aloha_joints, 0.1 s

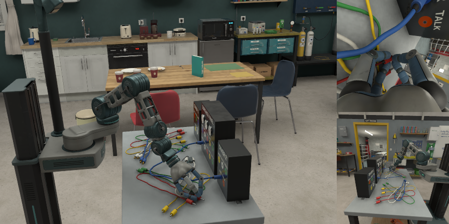R joints -29 77 50 110 -4 -26 40, 585 -310 26, 53 -50 -69, -13 -85 52, 10, tips 0 -20 158, 10 0 153, 0 9 153, -21 0 158. Torso joints 589. Base. Camera 348 -1524 862, 9 93 -35, 99 -11 -3
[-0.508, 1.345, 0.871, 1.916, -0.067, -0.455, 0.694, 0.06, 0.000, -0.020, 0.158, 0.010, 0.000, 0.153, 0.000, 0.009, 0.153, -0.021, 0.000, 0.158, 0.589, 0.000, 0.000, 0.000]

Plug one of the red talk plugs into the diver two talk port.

[-0.502, 1.337, 0.865, 1.915, -0.065, -0.428, 0.697, 0.00, 0.000, -0.002, 0.149, -0.003, 0.000, 0.145, 0.000, -0.005, 0.145, 0.006, 0.000, 0.144, 0.589, 0.000, 0.000, 0.000]
